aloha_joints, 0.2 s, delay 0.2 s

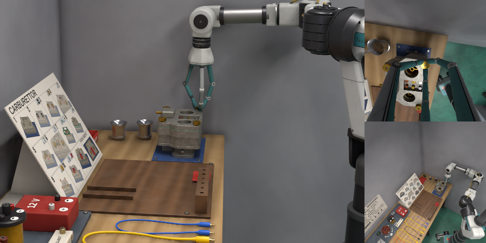R joints 90 133 -93 94 -93 86 17, 76 -723 121, -2 -4 -100, -57 82 -2, 12, tips 0 -10 202, 10 4 202, -14 9 201. Torso joints 410. Base. Camera 1109 966 644, -48 -83 -28, -87 49 2
[1.574, 2.316, -1.624, 1.636, -1.622, 1.497, 0.290, 0.07, 0.000, -0.010, 0.202, 0.010, 0.004, 0.202, -0.014, 0.009, 0.201, 0.410, 0.000, 0.000, 0.000]

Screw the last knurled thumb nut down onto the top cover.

[1.575, 2.314, -1.628, 1.639, -1.623, 1.496, 0.293, 0.00, 0.000, -0.002, 0.199, 0.002, 0.002, 0.200, -0.006, 0.003, 0.199, 0.410, 0.000, 0.000, 0.000]
